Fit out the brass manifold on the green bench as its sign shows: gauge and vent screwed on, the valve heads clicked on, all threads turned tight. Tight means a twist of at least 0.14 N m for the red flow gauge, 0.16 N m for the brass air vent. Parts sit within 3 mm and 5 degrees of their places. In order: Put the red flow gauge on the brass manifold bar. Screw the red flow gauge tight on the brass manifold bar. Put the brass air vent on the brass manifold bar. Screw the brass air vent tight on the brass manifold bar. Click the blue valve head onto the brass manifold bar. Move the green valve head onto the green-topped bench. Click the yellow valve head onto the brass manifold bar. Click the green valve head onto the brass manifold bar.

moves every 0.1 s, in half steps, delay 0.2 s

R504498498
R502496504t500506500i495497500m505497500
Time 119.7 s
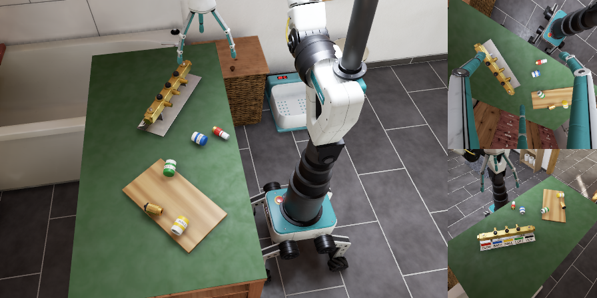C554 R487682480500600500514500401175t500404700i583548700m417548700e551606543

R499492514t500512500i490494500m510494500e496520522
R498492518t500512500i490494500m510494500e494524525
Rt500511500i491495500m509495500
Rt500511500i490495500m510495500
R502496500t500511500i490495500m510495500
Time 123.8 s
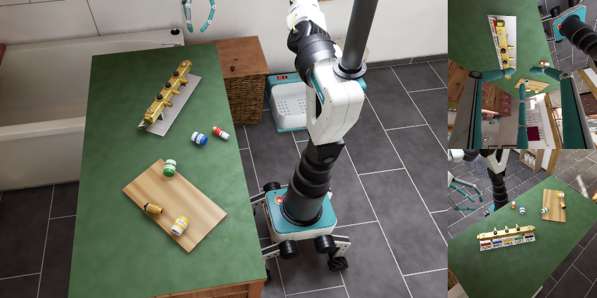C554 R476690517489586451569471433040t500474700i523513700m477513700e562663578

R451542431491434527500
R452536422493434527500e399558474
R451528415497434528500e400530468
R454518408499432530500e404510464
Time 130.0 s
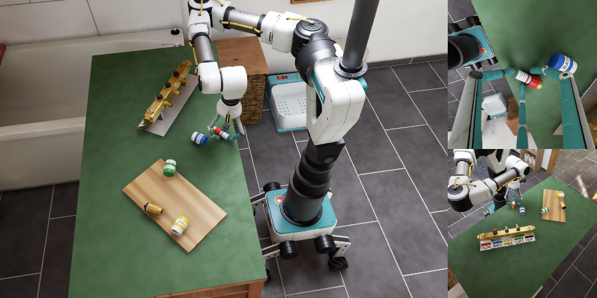C554 R502755450490599508422488561040t500474700i523513700m477513700e486681529

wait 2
Rt500503500i497498500m503498500
Rt500506500i495497500m505497500
hold
Rt500506500i495497500m505497500
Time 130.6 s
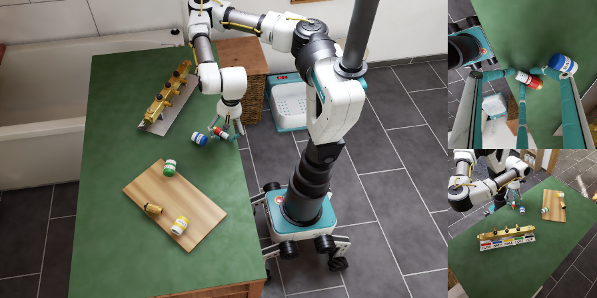C554 R502755450490599507422488561037t500475700i521512700m478512700e486681529

Rt500506500i495497500m505497500
Rt500506500i495497500m505497500
Rt500501500i495497500m501499500
Rt500505498i494497498m506496498
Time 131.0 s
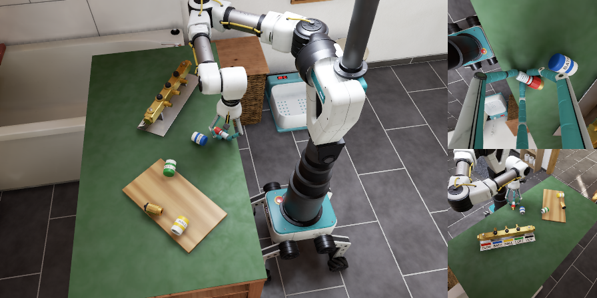C554 R502755450490599507422488561024t500482700i515509700m484509700e486681529

Rt500513495i485491493m516490493
Rt500520493i478487490m525486489
R502496500t500515495i482490493m521489492
R502482500
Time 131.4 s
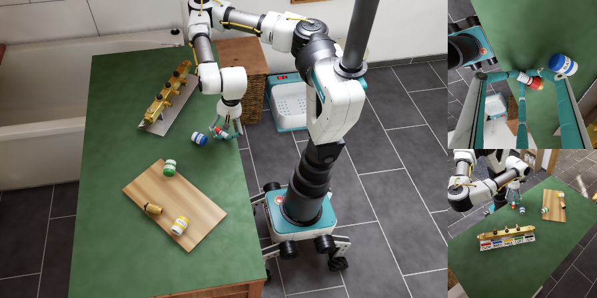C554 R502755450490599507422488561020t500485699i513508699m485508700e486681529

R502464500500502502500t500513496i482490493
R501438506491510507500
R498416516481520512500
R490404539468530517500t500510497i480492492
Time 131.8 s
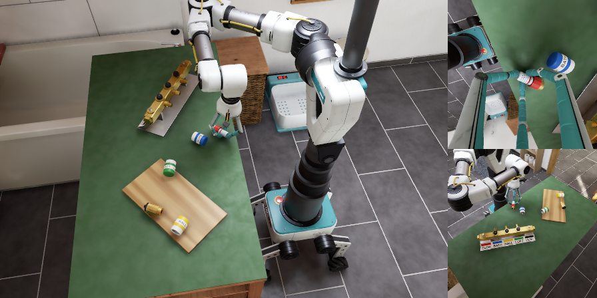C554 R502752450490599507422487561019t500486699i513508699m485509699e486680529

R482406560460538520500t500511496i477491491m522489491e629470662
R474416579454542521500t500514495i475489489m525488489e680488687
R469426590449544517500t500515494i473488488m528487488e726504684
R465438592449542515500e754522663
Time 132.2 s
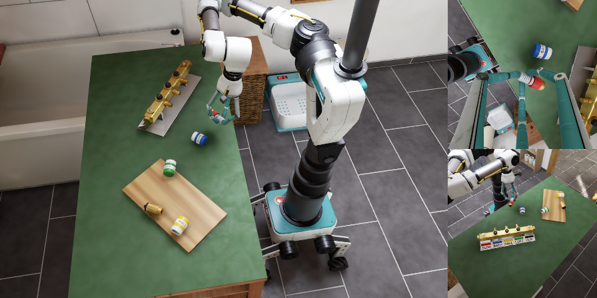C554 R499737456480598492435493576016t500488698i513507699m485507699e496674545

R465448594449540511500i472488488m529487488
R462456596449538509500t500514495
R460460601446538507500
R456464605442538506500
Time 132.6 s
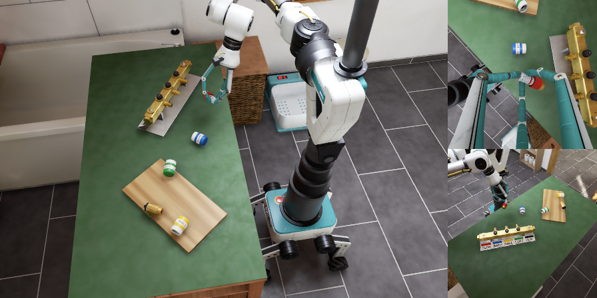C554 R492727470469590470454514588015t500489697i513507699m486507699e534676573

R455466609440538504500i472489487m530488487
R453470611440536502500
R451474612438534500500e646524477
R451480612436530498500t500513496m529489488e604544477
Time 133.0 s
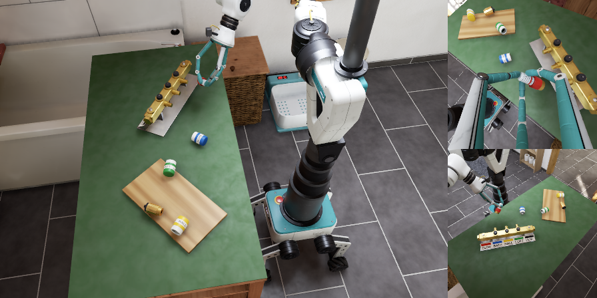C554 R485721483460578452470539587015t500489697i513507699m486507699e577676579

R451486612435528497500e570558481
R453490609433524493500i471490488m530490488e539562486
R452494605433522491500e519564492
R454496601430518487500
